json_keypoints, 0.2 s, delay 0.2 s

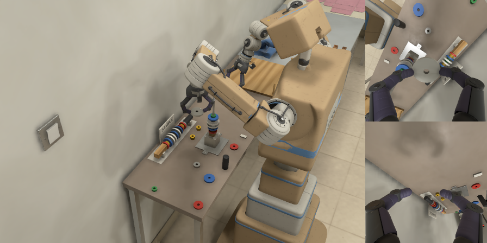R 400 -266 141, 24 35 -90, -82 57 0, 56, tips 0 -37 135, 0 36 136. L 397 106 233, 0 0 -100, 80 60 0, 48, tips 0 33 132, 0 -31 132. Base. Camera -216 1265 1275, 39 -66 -64, -87 -49 -2
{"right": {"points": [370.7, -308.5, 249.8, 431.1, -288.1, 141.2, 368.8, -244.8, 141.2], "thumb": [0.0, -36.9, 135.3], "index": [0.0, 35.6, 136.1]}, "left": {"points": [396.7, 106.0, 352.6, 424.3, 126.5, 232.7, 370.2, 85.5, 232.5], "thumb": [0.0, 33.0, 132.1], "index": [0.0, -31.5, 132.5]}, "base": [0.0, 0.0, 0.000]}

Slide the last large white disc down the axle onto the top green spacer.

{"right": {"points": [370.3, -308.6, 250.0, 430.7, -288.2, 141.4, 368.5, -244.9, 141.4], "thumb": [0.0, -36.6, 134.7], "index": [0.0, 35.5, 135.3]}, "left": {"points": [371.1, 49.2, 421.2, 390.9, 66.8, 301.2, 350.7, 32.5, 301.1], "thumb": [0.0, 30.2, 131.4], "index": [0.0, -28.0, 131.7]}, "base": [0.1, -0.2, 0.000]}
